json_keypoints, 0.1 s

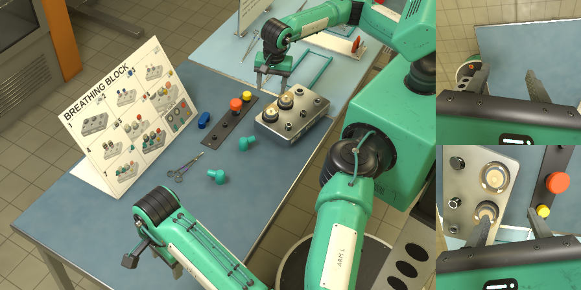R 493 -50 122, 0 0 -100, 88 47 0, 65. L 275 624 182, -1 -1 -100, 100 -8 -1, 62. Base. Camera -156 938 1158, 44 -50 -75, -75 -66 0
{"right": {"points": [493.7, -50.1, 241.6, 456.0, -70.2, 121.7, 530.9, -30.5, 121.5]}, "left": {"points": [275.5, 624.8, 301.5, 315.6, 620.8, 181.2, 233.5, 627.3, 181.8]}, "base": [0.0, 0.0, 0.000]}

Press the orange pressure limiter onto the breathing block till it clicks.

{"right": {"points": [530.1, -20.4, 237.6, 497.6, -47.7, 117.7, 562.7, 6.6, 117.6]}, "left": {"points": [275.4, 624.9, 301.5, 315.4, 620.9, 181.2, 233.3, 627.4, 181.8]}}
